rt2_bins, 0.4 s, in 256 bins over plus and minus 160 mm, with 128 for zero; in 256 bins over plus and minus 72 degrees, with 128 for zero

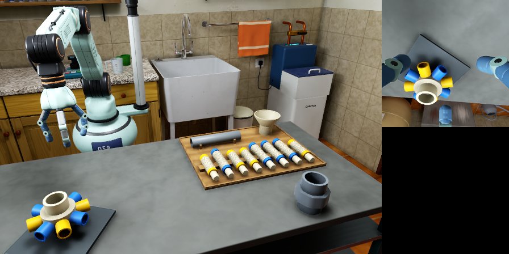R 574 -96 217, 15 2 -99, 42 91 8, 88, tips 0 -55 147, 43 25 147, -43 25 147. Base. Camera 1373 31 594, -86 27 -44, 31 95 -2

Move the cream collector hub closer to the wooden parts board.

0 210 108 99 128 121 108 145 128 133 127 124 126 127 132 126 127 128 128 128
